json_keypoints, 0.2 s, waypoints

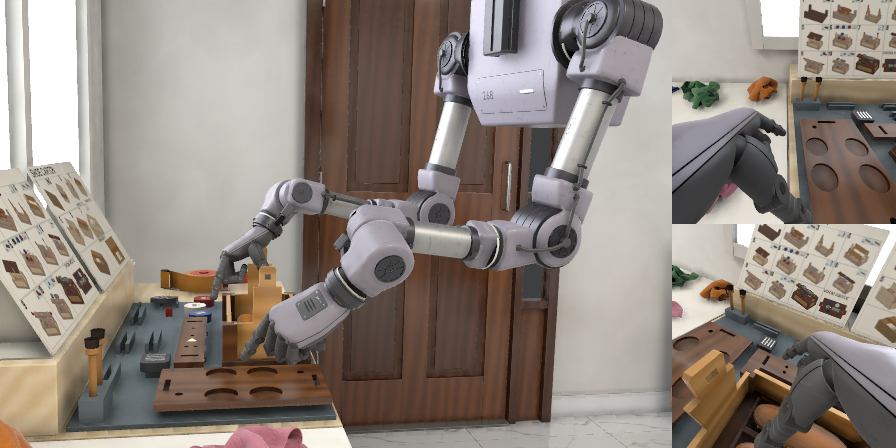R 533 -219 138, 1 36 -93, 99 -14 -4, 71, tips 15 -12 123, 26 105 124, 5 43 74, -11 40 66, -27 38 59. L 558 137 125, 0 -56 -83, -99 -10 7, 71, tips 15 12 123, 26 -105 125, 5 -43 75, -11 -40 66, -27 -38 59. Base. Camera 861 1093 438, -37 -92 -12, -93 37 2
{"right": {"points": [531.9, -261.7, 249.9, 488.3, -212.4, 139.7, 578.4, -225.4, 135.9], "thumb": [15.1, -11.9, 123.1], "index": [25.9, 105.0, 124.4], "middle": [5.0, 43.5, 74.4], "ring": [-11.3, 40.1, 65.6], "little": [-27.1, 37.7, 59.3]}, "left": {"points": [558.4, 203.9, 224.3, 512.9, 132.7, 127.8, 603.0, 141.5, 121.5], "thumb": [14.7, 11.8, 122.7], "index": [25.8, -104.6, 124.7], "middle": [5.0, -43.3, 74.5], "ring": [-11.3, -40.0, 65.7], "little": [-27.1, -37.8, 59.2]}, "base": [0.0, 0.0, 0.000]}

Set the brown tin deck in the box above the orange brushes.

{"right": {"points": [531.8, -261.8, 249.9, 488.3, -212.2, 139.8, 578.4, -225.1, 136.1], "thumb": [15.6, -12.4, 123.3], "index": [26.2, 105.3, 125.1], "middle": [5.0, 43.5, 74.2], "ring": [-11.4, 40.1, 65.8], "little": [-27.1, 37.7, 59.0]}, "left": {"points": [558.6, 203.9, 224.4, 513.0, 132.8, 127.8, 603.2, 141.6, 121.4], "thumb": [14.8, 11.9, 122.7], "index": [26.0, -104.8, 124.7], "middle": [5.0, -43.2, 74.4], "ring": [-11.4, -39.9, 65.8], "little": [-27.5, -38.2, 59.1]}, "base": [0.1, -56.8, 0.099]}
